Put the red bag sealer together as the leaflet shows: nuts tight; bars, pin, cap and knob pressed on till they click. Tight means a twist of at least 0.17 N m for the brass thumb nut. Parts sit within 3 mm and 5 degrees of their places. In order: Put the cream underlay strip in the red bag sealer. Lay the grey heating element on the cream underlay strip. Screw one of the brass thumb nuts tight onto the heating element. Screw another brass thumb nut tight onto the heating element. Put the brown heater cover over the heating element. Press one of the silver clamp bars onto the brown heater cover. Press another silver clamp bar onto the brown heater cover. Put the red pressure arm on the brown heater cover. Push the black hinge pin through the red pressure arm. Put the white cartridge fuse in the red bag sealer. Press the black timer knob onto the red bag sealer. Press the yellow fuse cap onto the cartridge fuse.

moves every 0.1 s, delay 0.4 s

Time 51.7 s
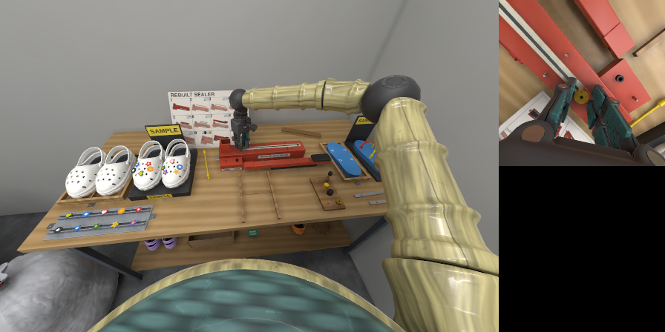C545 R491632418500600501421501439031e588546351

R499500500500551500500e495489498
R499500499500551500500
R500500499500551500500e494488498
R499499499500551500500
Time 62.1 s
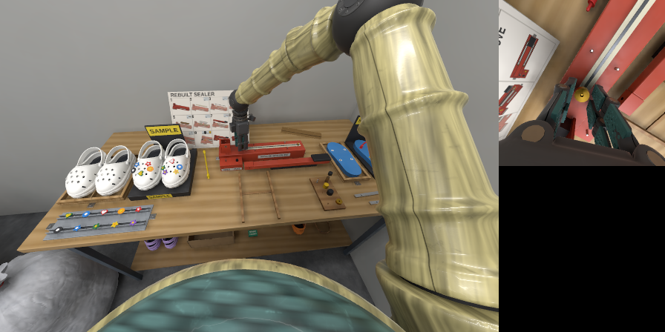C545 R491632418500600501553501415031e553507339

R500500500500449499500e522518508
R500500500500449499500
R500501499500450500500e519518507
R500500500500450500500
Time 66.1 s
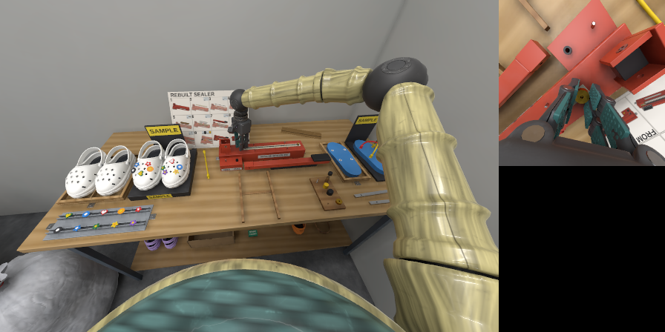C545 R491632418499600501457499590021e582534348

R499499499499551501500e487484496
R499499499499551500500
R498499499500551500500e485483495
R498499499500551500500
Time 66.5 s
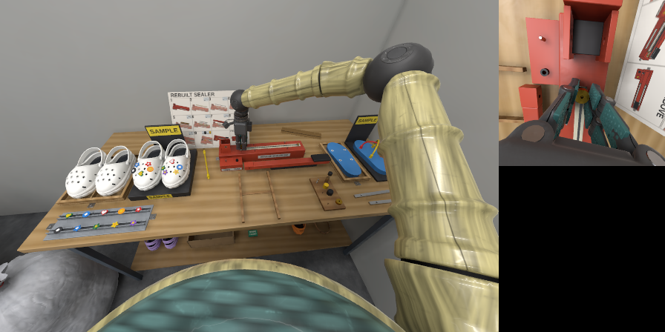C545 R491633418499600501523499597021e579529347

R498499499500551501500
R498499499500551501500e481482493
R498499499499550501500
R498499499499550501500
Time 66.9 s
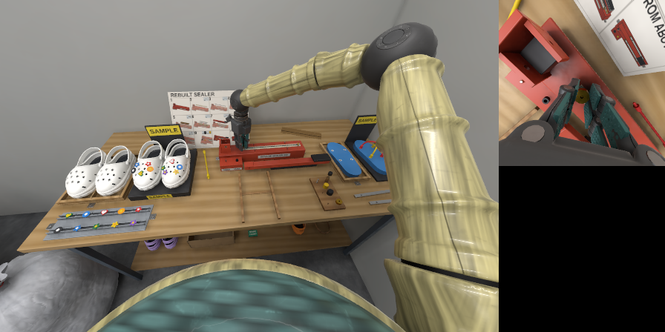C545 R491633418499600502589500545021e571520345

R498499499500551501500e476483491
R498499499500551500500
R498499499500551501500e473484490
R498499499500551501500
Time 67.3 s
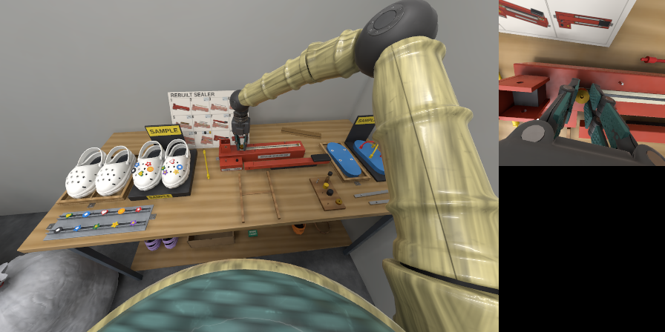C545 R491633418499600501595501469021e561512342

R497499499500550501500e471487490
R497499499499549500500
R497499499499539500500
R497498499500526500510e485494495
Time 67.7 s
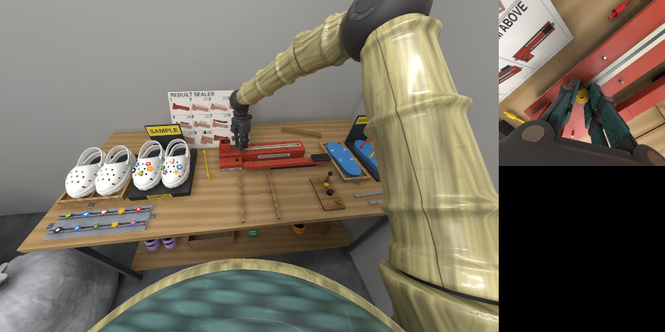C545 R491632418500600502546502411021e550505338

hold
R499499499500498500500
R500500499500479500500
R500500500500461500500
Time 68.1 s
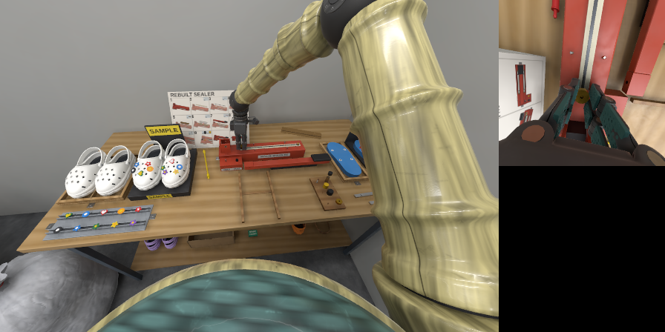C545 R492632418501600501483501401021e540501335

R501500500500453500500e530511510
R501500500500450500500
R500500500501449500500e530515510
R499500500501449499500
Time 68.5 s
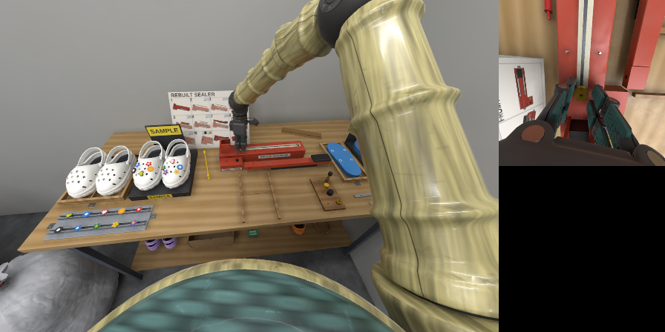C545 R491632417500600501499501400031e544503336

R500500500500450499500e526517510
R500500501500450500500
R501501500500449500500e525518508
R500500499500449499500
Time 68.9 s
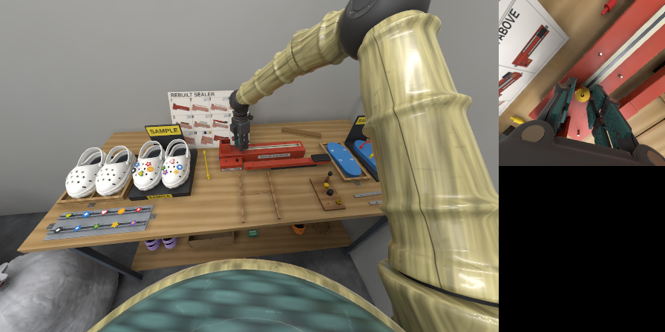C545 R491632418499600502561502421031e555507339

R500499500501450499500e521519507
R500500500501450500500
R501501500500449500500
R500500500500449499500e515518506
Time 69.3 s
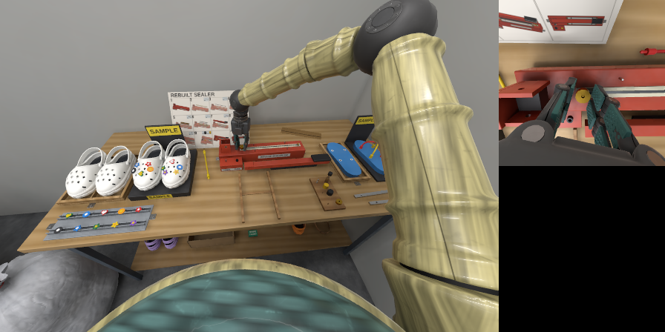C545 R491632417499600501600501497031e567516343

R499500499500449499500
R500500500500450499500e514518505
R500501500500449500500
R500500500500449500500e511517504
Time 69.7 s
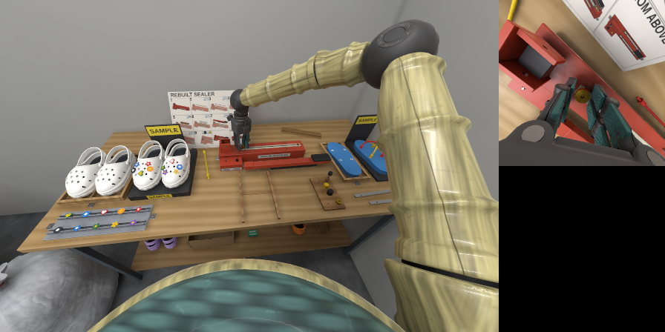C545 R491632418498600501580500560031e574522345

R500500500501449499500
R499500500501449499500e509515503
R500500499500450499500
R501500500500450500500e508515503
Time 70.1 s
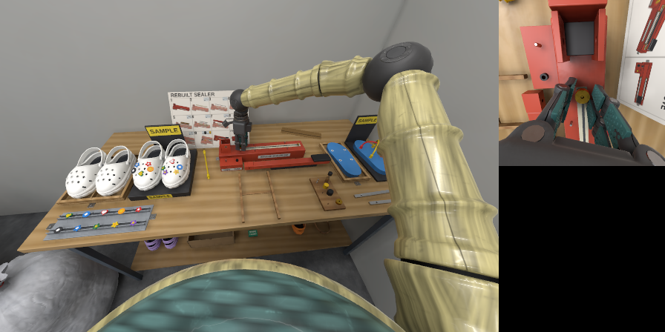C545 R491632418499600500505500600031e581532348

R500500500500449500500
R500500500500449500500e506514503
R499500499500449499500
R499501500501449499500e505513502
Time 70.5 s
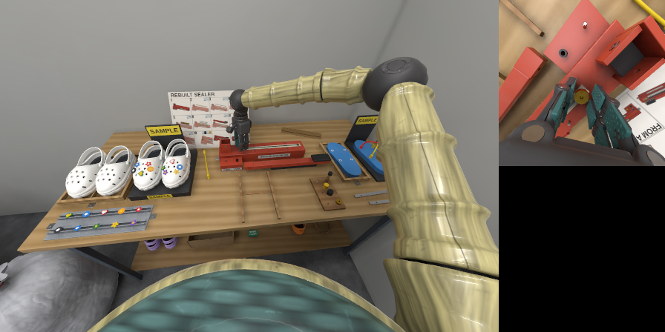C545 R491632417500600500434500575031e584538349

R500500500501449500500
R501500500500451500500e506511501
R500499500500461499500
R499500499500473499500
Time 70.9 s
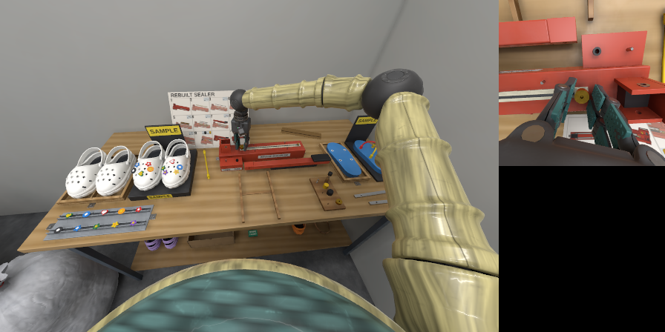C545 R491632417500600500400500507031e586544350

R499500499500486500500
R500500500
hold
hold
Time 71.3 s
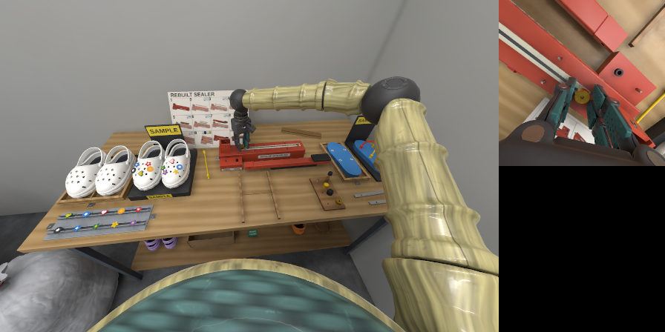C545 R491632418500600501414500449031e588547351

hold
hold
R500500500500522500486e499499500
R500500500500544500500
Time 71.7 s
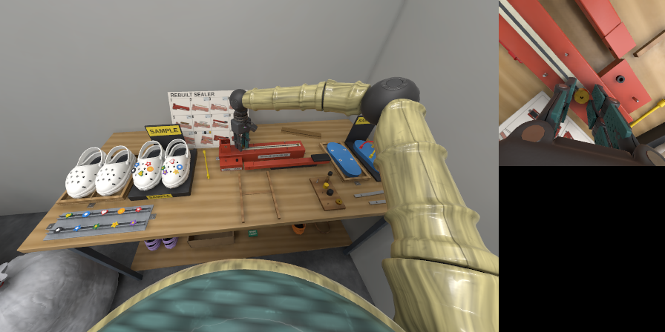C545 R491632418500600501421500438031e588547351

R500500500500551500500e496491499
R499499499500551500500
R500500500500551501500e496489498
R500499500500551501500
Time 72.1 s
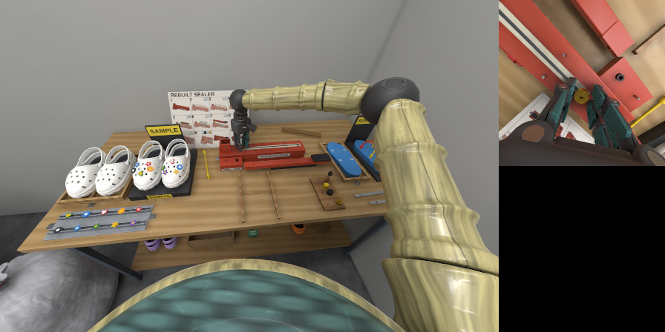C545 R491632418500600501409500458031e587545350

R500499500500551500500e495489498
R499499499500551500500
R499499499500551500495e493486497
R499499499500549500500
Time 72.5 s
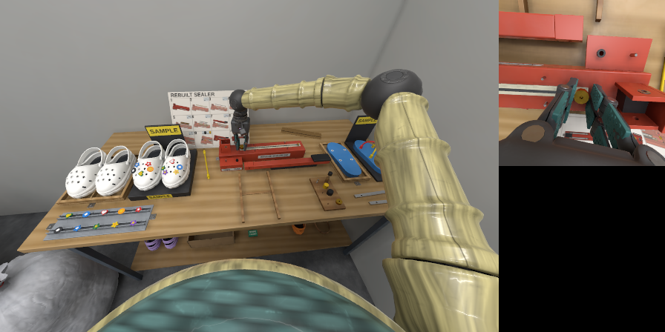C545 R491632418500600500406500534021e585540350

R500499499500541500500e494488497
R500499499500532500500
R500499499500527500500
R499499499500526500500e496493498
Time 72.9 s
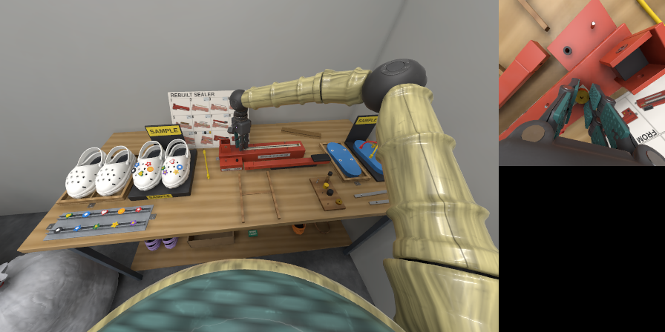C545 R491633418500600500448500586021e583536349

R499499499500527500500
R499499499500527500500
R499499499500526500500e495492498
R499499499500526500500
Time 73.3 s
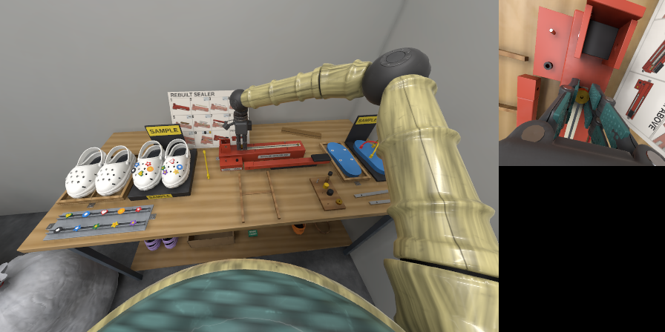C545 R491632418500600500504500600021e580531348

R499499499500526500500
R499499499500526500500
R499499499500526501500e495493498
R499499499500527501500
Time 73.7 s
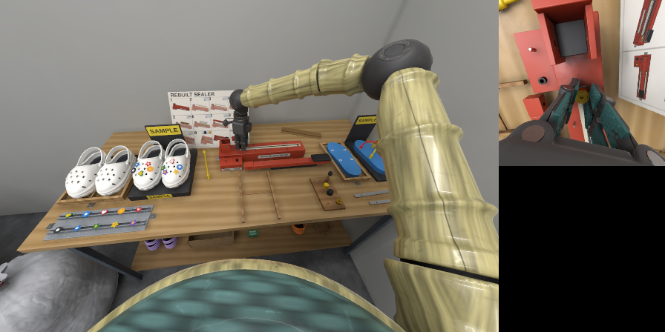C545 R491633418500600501544500590021e577527347

R499499499500527500500
R499499499500526500500e493492497
R499499499500526500500
R499499499500526500500
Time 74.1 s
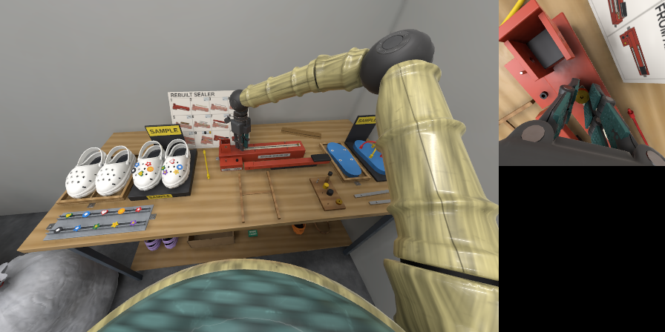C545 R491633418500600501572500569021e575524346

R499499499500526501500
R498499499500526501500e492492497
R498499499500527500500
R498499499499526500500
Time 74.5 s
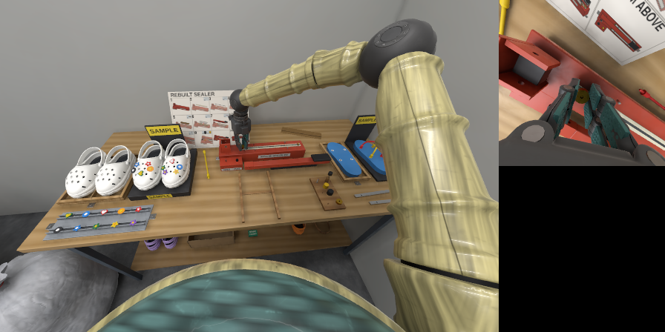C545 R491632418500600501595500530021e570519344

R499500500500494500500e503503501
hold
hold
hold
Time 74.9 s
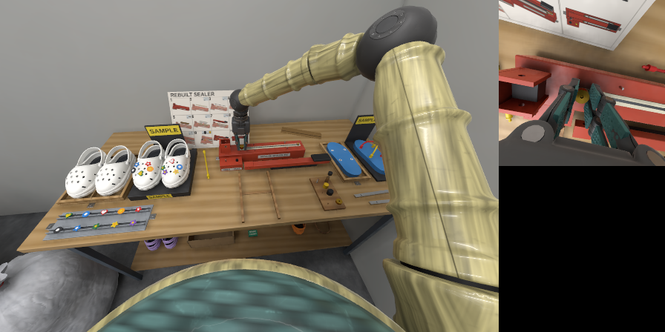C545 R491632418500600501600500491021e565515343

hold
R500500500500500500500
hold
hold
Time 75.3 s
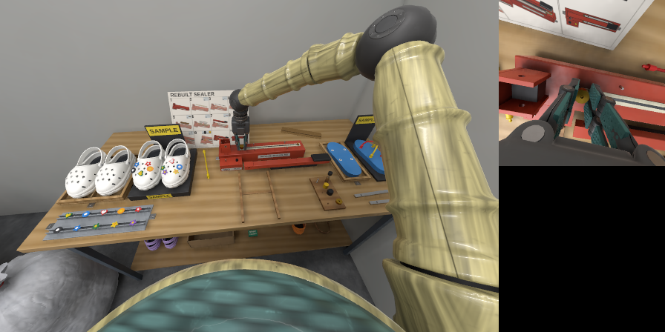C545 R491632418500600501600500500021e567516344

hold
R500500500500500500510
hold
hold
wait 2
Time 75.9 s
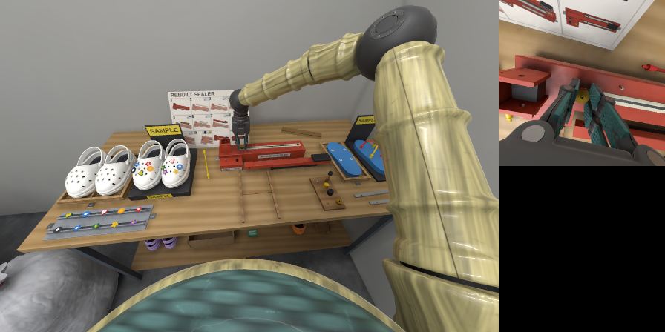C545 R491632418500600501600500500021e567516344

hold
R499497500
R499493499
R501489498500499500500
R504487497500498500500
R509487493500495500500
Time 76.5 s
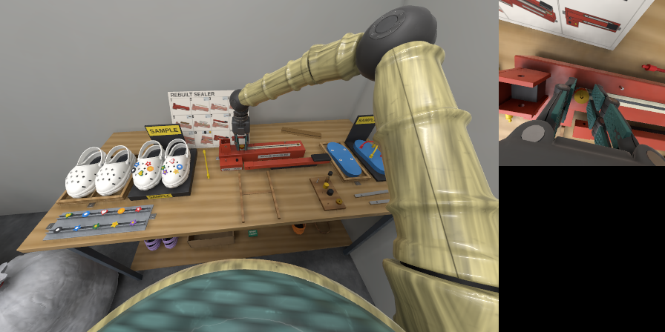C545 R491632418500600501600500500031e567517344

R515489488500492500500
R522492483500489500500e528491490
R529495479500487500500e535493489
R534499475499484500500e539493487
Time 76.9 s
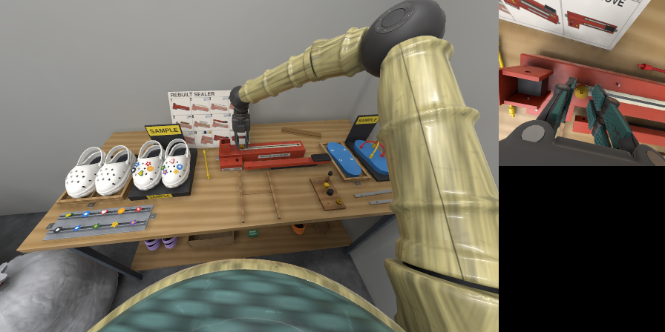C545 R492628417500600501600500501031e569514342

R537501473499483500500e540494485
R537503472500482499500e541496484
R537503472500482499500e541498483
R537502472499482500500e541499482
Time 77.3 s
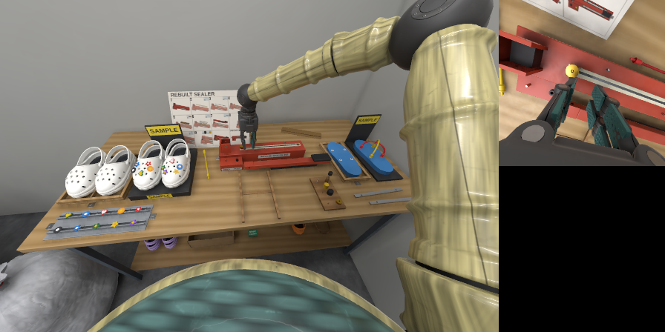C545 R503625409500600502598500520031e584509336

R537503472499482500500e541500481
R537503472499483499500e540502480
R537502472499483499500e540503478
R538502472499482499500e540504476
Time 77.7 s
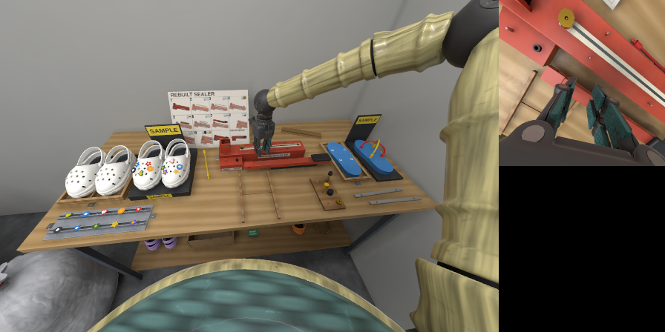C545 R517625398500600502590500543031e598507330

R538503472500482499500e539505475
R537503472500482500500
R537502473499482500500
R537503473499483499500e537509470
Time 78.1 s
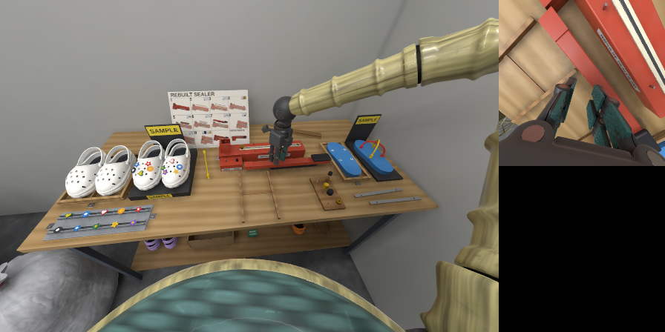C545 R535627383499600501573500568031e620509317

R536502472499483499500e537511468
R537502472499482499500e537513466
R538502473500482499500e537514464
R537503472500482499500e536516462
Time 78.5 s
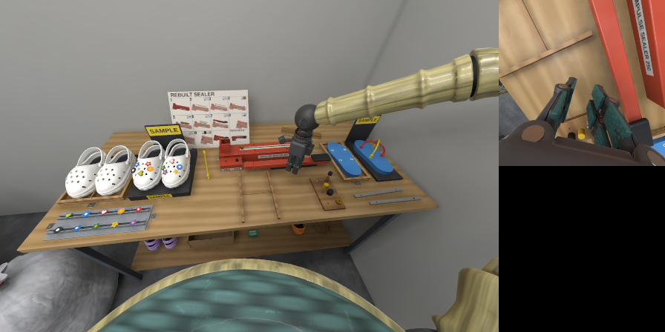C545 R552628371499600501551500586031e638512304

R537503472499483499500e534518460
R536503473499483499500
R533504475499484499500
R528506479499486499500
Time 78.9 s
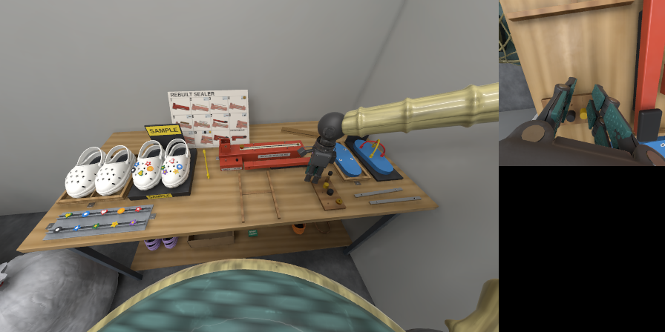C545 R568629358499600501526499597031e654519287

R522508483500489499500
R515509489500493499500
R509509494499496500500e508512492
R504506498
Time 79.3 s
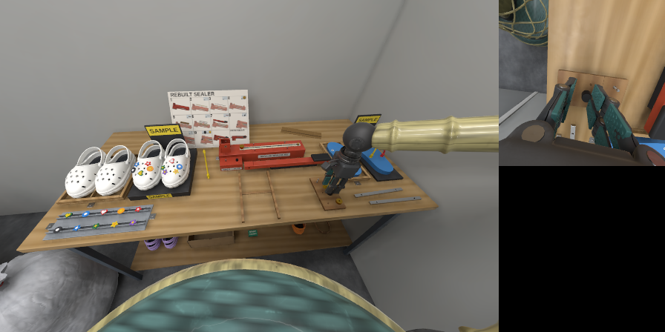C545 R583631346499600500501500600031e666527269

R501505499
R499502500500500499500
R499500500
hold
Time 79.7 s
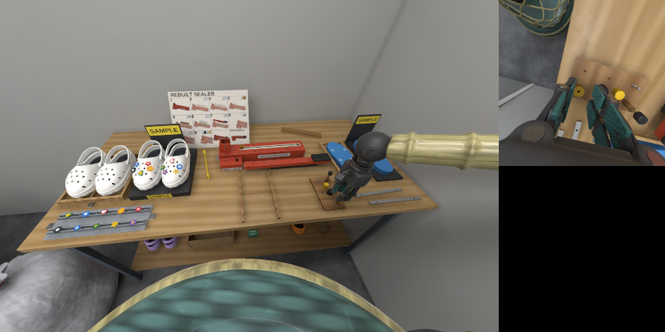C545 R589635342499600500491500600031e670533264

hold
hold
R501502500
R502505500
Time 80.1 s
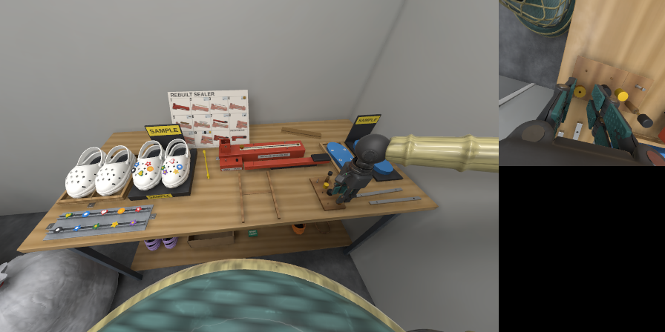C545 R589636341500600500491500600031e670532264

R503509499
R503513499
R502514499
R501512500
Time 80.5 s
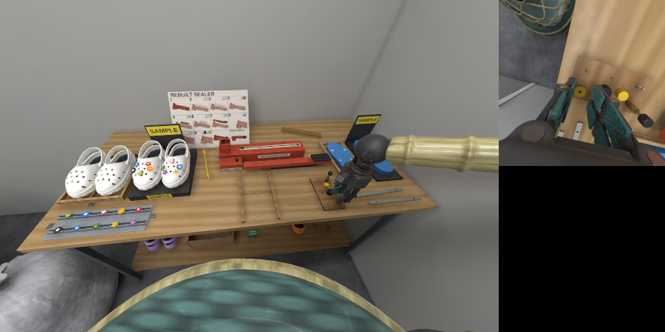C545 R590636341500600500491500600031e670533264

R500509500
R499505500
R499502500
hold
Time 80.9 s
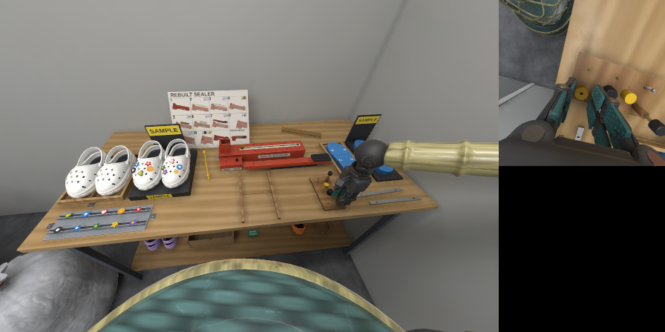C545 R591642341500600500491500600031e670534266

hold
R500500500500500500486
hold
hold
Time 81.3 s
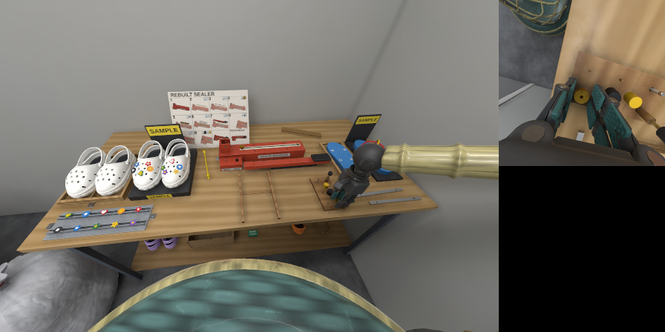C545 R591644341500600500491500600031e670535267

hold
hold
hold
R500496500e502503497
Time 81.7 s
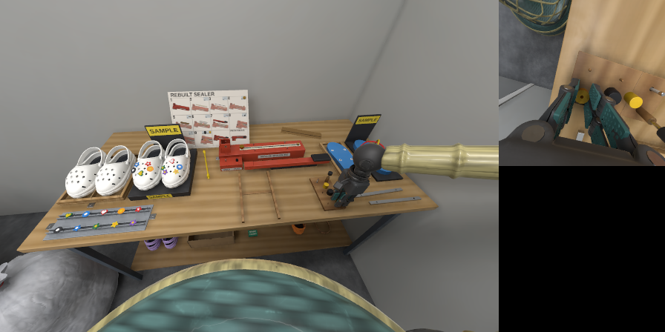C545 R591644341500600500491500600021e670535267

R499493500
R499488500
R499482501
R497476504500497500500
R496473509500494500500
R494472516500491500500e493487506
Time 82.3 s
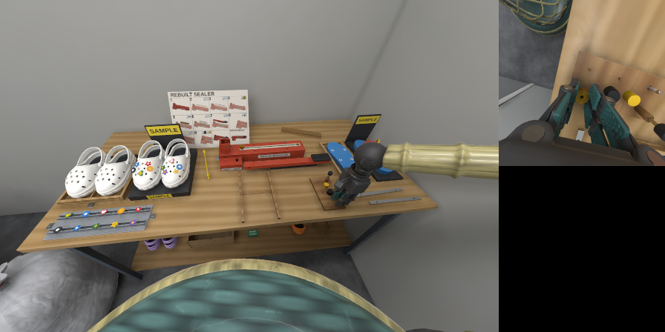C545 R591641341500600500491500600021e671535265

R492474522500488500500e490487513
R491478528500485500500e487485519
R490483532500483500500e484486525
R489489533500482500500e484490527
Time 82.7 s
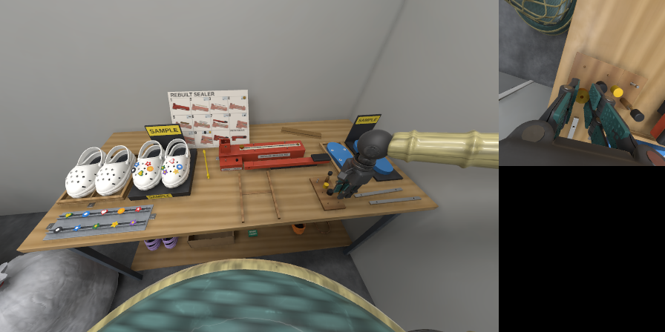C545 R590630345500600500482500598021e669530265

R489494533501481500500e484493527
R489497532501481500500e484495527
R489499532501482500500e484498528
R488500533501482500500e484499527
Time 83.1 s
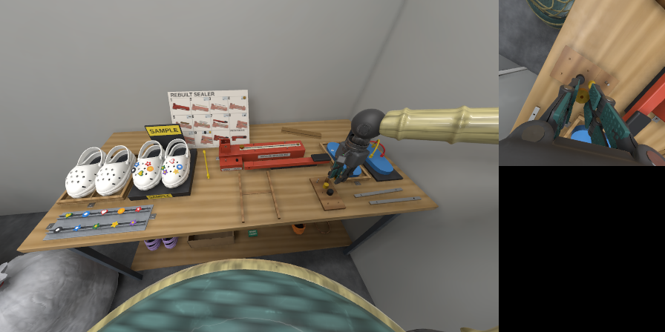C545 R586623357500600499462500592021e664525272

R489500533501481500500e483500527
R489499533500481500500e484502526
R489499532500482500500e484503525
R489499533501482500500e484503524
